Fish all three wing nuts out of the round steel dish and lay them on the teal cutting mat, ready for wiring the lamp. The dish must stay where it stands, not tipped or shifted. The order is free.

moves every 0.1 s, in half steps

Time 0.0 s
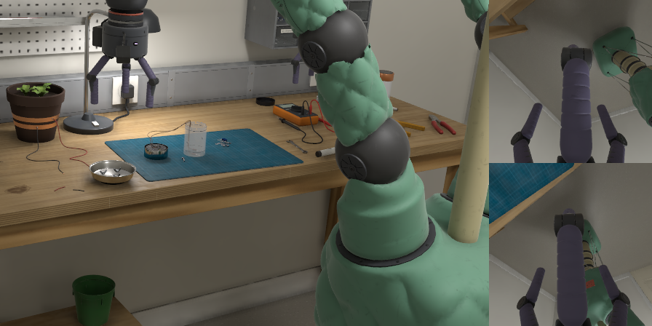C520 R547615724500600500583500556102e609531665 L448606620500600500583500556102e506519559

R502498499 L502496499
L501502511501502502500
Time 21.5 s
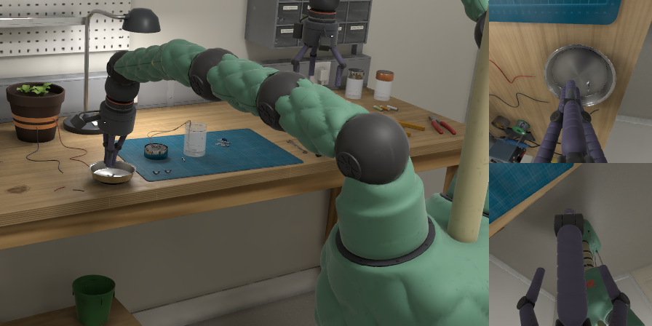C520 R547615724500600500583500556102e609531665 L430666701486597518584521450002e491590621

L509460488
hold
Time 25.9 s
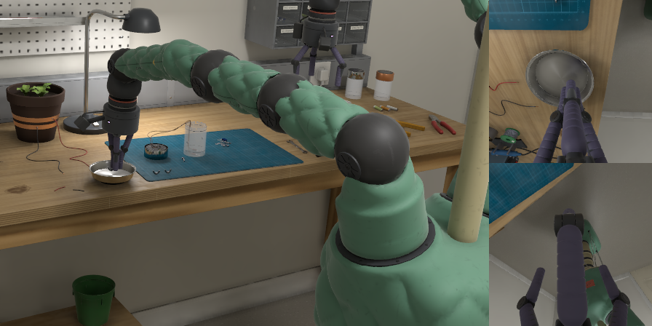C520 R547615724500600500583500556102e609531665 L435666696493599508584510447003e492589622

L507468492
hold
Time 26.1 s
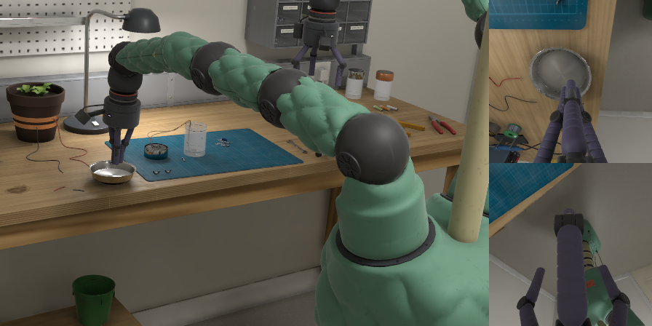C520 R548615724500600500583500556102e609531665 L435663696493599508584510447003e492586621

hold
hold
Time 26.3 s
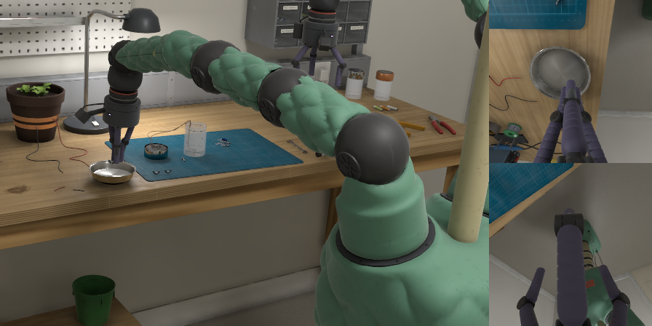C520 R547615724500600500583500556102e609531665 L435662695493599508584510447003e491586621

L522496511
L543496524
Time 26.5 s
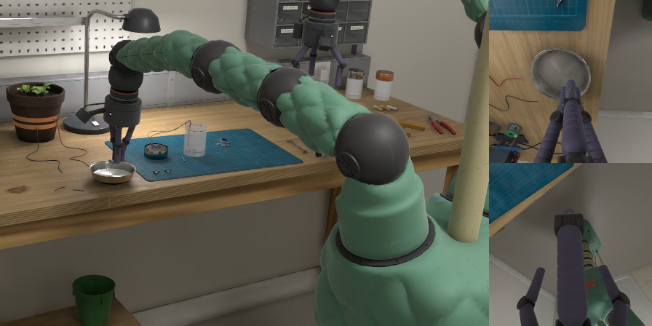C520 R547615724500600500583500556102e609531665 L436662696493599508584510447003e492586621

L578496547
L600496562
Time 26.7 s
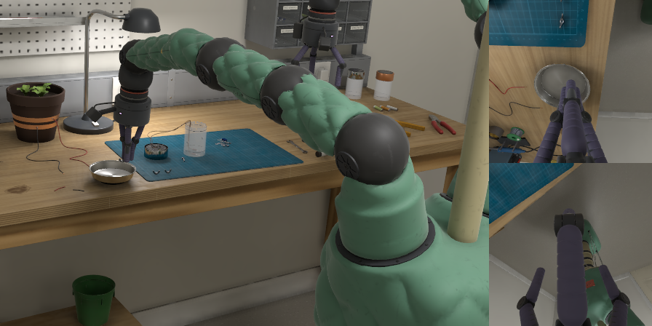C520 R547615724500600500583500556102e609531665 L443662701493599508584510447003e494585623

L617496573503500501500
L623498576
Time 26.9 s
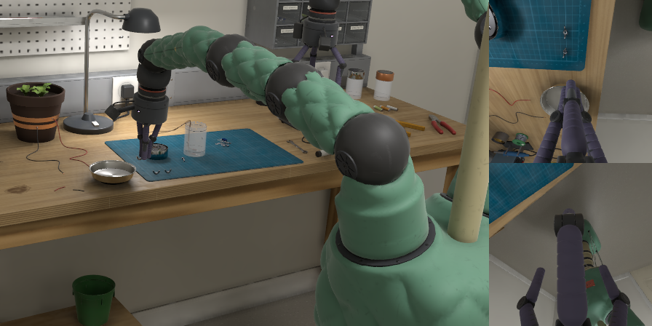C520 R547615724500600500583500556102e609531665 L453662707493599508584510447003e498584626

L622504577
L615516574
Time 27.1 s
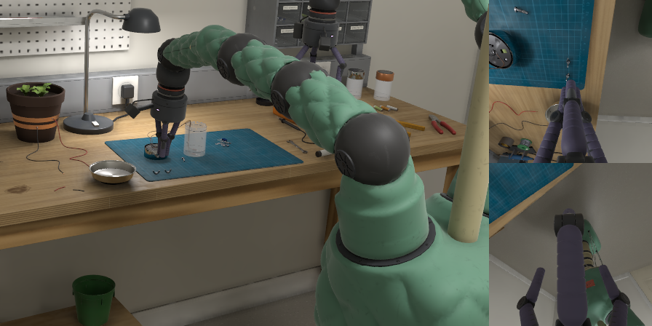C520 R548615724500600500583500556102e609531665 L463663714493599509584511447003e503583630

L590540560502498499500
L560558543
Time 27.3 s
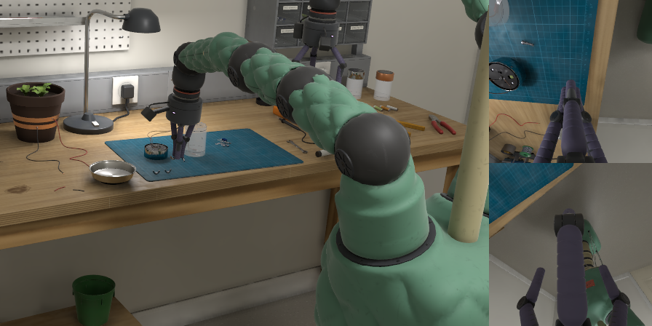C520 R548615724500600500583500556102e609531665 L470666719493599509584511447003e509588634

L530556522
L513542507502500499511
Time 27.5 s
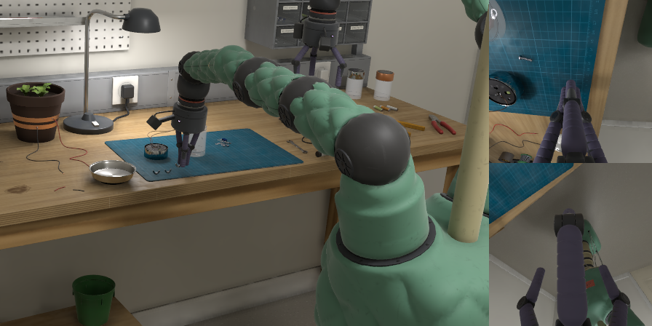C520 R548615724500600500583500556102e609531665 L472672722493599509585510448003e512596636

hold
L502506495
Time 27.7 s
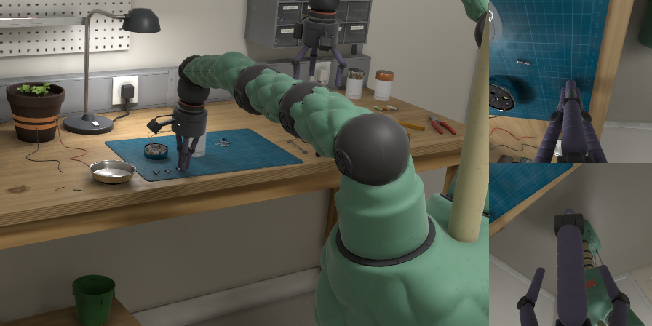C520 R548615724500600500583500556102e609531665 L472673722493599509585510448003e513599637

hold
hold
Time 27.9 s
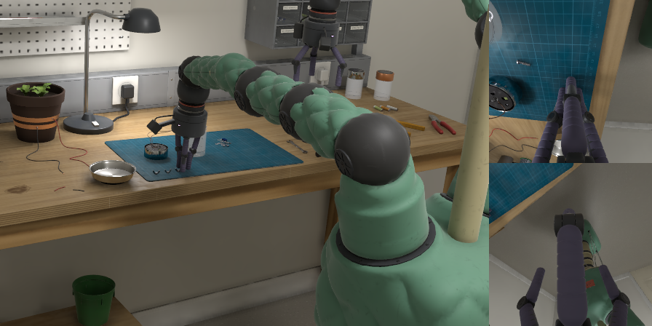C520 R548615724500600500583500556102e609531665 L472674722493599509584510447012e513600637

hold
hold
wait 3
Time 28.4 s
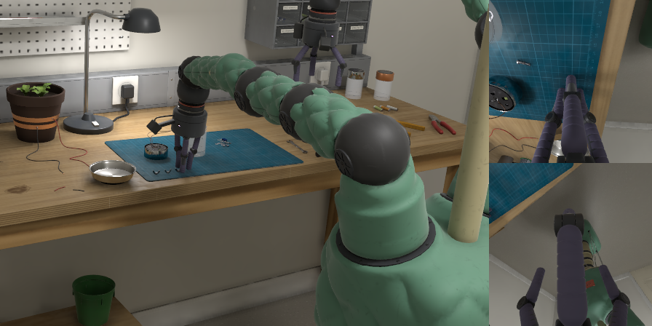C520 R548615724500600500583500556102e609531665 L472674722493599509584511447017e513601637

L501496490
L502496487
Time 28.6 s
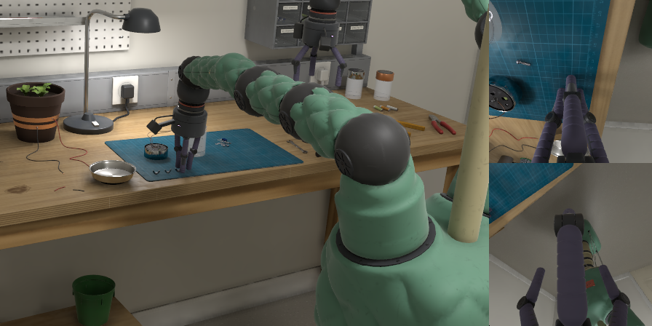C520 R548615724500600500583500556102e609531665 L472674722493599509584511447017e513600637

hold
hold
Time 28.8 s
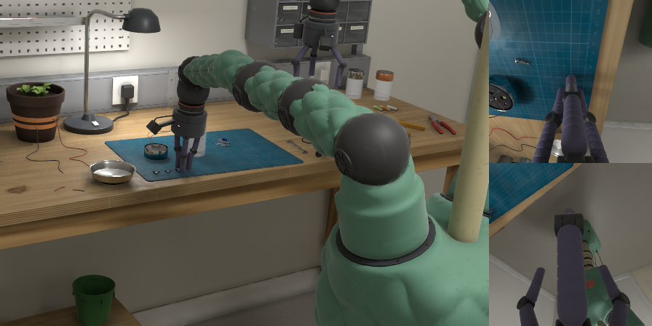C520 R548615724500600500583500556102e609531665 L472674722493599509584511448017e512598637

hold
hold
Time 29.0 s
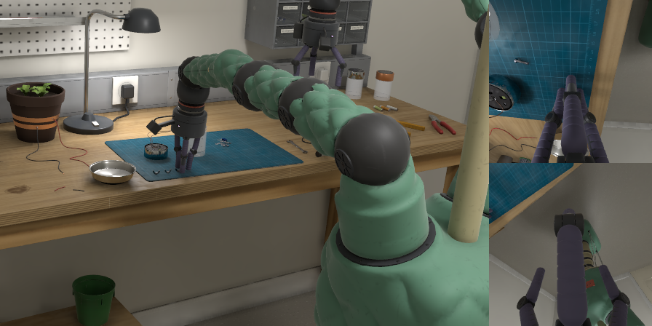C520 R548615724500600500583500556102e609531665 L472674721493599509584511447017e512597636

hold
L503478494
L506456490501500502506
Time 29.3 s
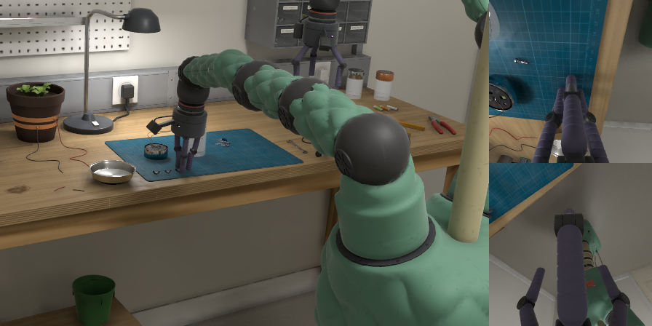C520 R548615724500600500583500556102e609531665 L472673721493599509584510447017e512597636

L509424484
L514402472500500500538
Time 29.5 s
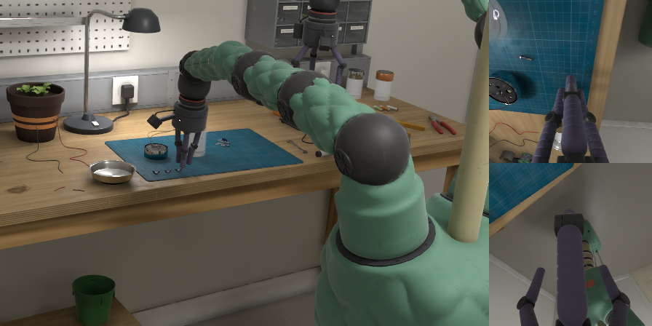C520 R548615724500600500583500556102e609531665 L473669721493599509584511448017e511590635

L521390459
L524386448500500500540
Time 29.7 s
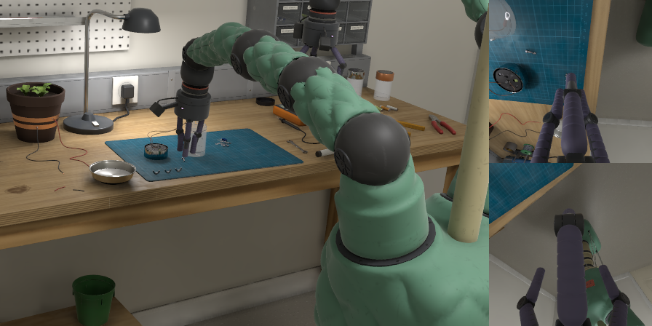C520 R548615724500600500583500556102e609531665 L474662719493599510584511448023e509579632

L528392439500500500540
L531398435499500498540
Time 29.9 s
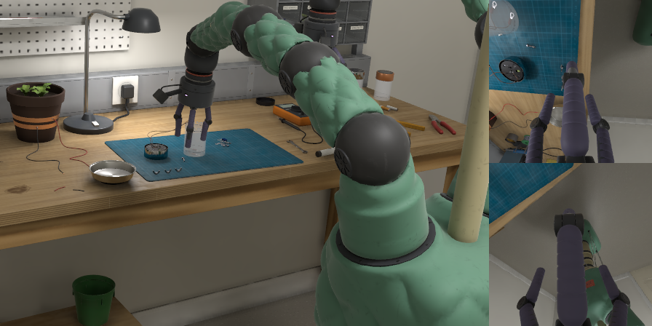C520 R548615724500600500583500556102e609531665 L476651714492599510584512448068e509567627

L528418442499500498534e497406454
L523438454
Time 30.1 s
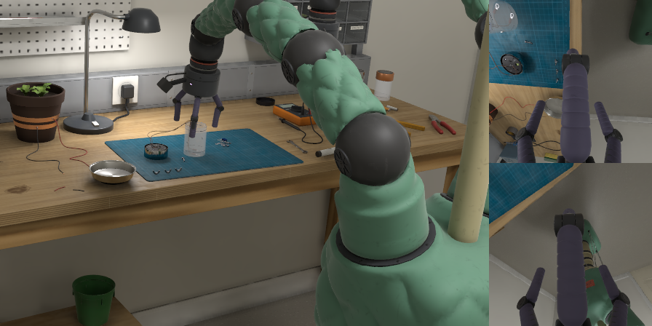C520 R548615724500600500583500556102e609531665 L479643709492599510584512448101e509557622

L514464472
hold
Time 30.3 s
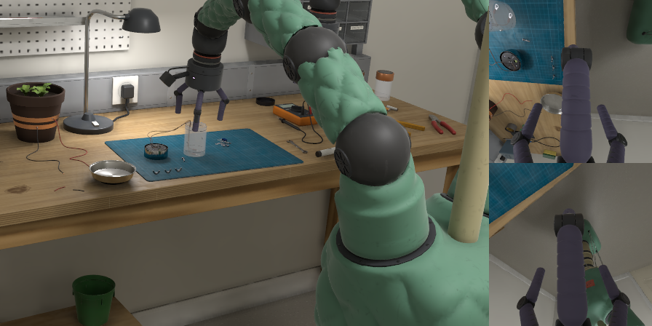C520 R548615724500600500583500556102e609531665 L480639706493599510584512448102e509552619

L503492494
hold
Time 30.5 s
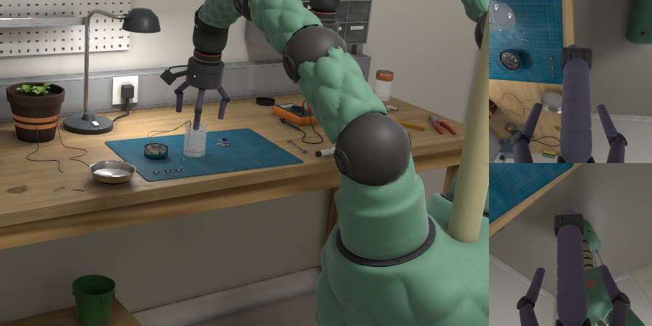C520 R548615724500600500583500556102e609531665 L480639705493599510584511448102e509551619

hold
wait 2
L500496500
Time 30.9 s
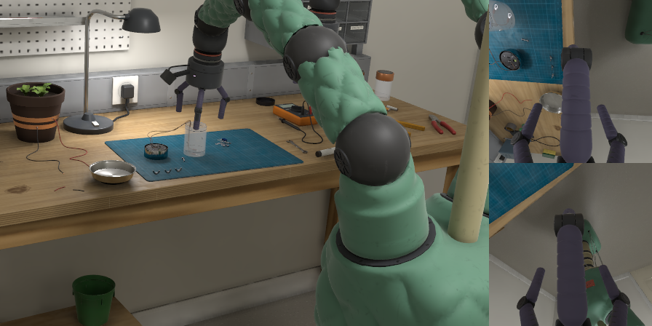C520 R548615724500600500583500556102e609531665 L480639705493599510584511448102e509551619

L499498503
hold
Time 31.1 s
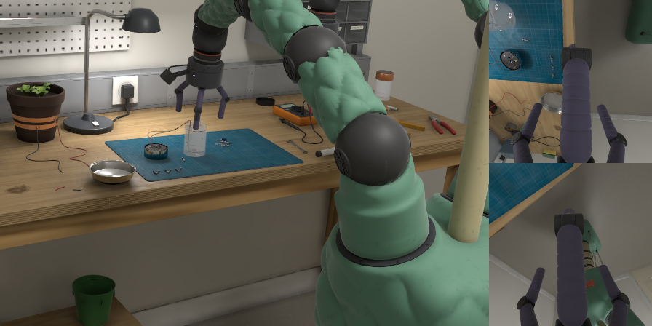C520 R548615724500600500583500556102e609531665 L480639706493599510584511448102e509552619

L500498500
hold
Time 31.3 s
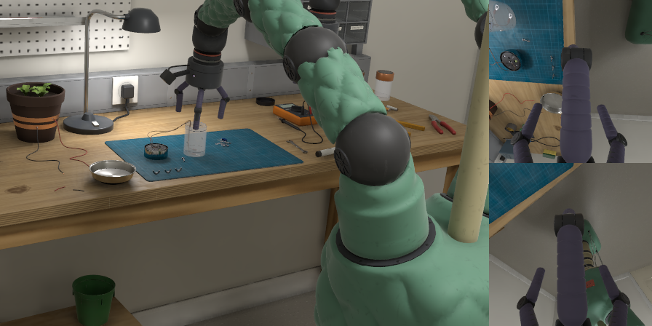C520 R548615724500600500583500556102e609531665 L480639706493599509584511448102e509552620

hold
hold
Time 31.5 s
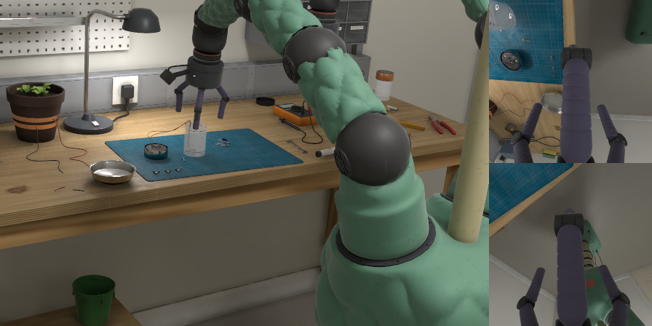C520 R548615724500600500583500556102e609531665 L480639706493599509584511448102e509552620

hold
hold
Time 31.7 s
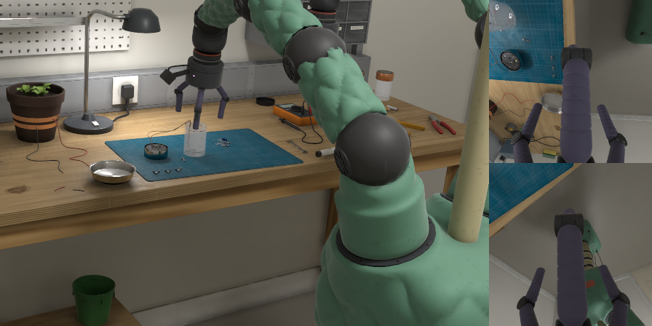C520 R548615724500600500583500556102e609531665 L480639706493599509584511448102e509552620

hold
hold
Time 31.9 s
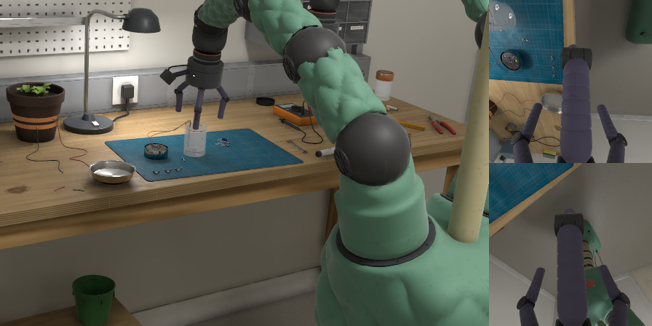C520 R548615724500600500583500556102e609531665 L480639706493599509584511448102e509552620

done
